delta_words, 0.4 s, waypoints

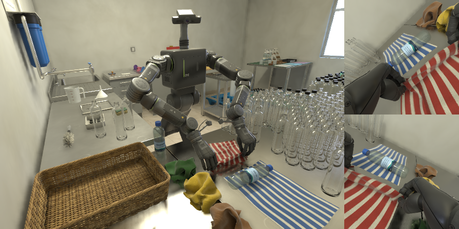R 168 575 728, 24 97 0, 39 -10 -91, 0, tips 16 48 120, 22 60 125, 4 57 124, -13 54 122, -27 56 110. L 348 566 805, 2 100 -5, -36 5 93, 0, tips 14 -41 122, 20 -52 126, 3 -50 126, -13 -47 122, -28 -49 109. Base. Camera 604, -2 38 93, 100 4 0

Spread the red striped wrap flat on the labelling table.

R left 8 down 4 away 12 tipaway 1 tipleft 2t501507497i499490496m500499499r500504500l499504500 L left 4 down 6 away 14 tipaway 1t503486494i500511495m502502497r500495500l499494501 B500500500
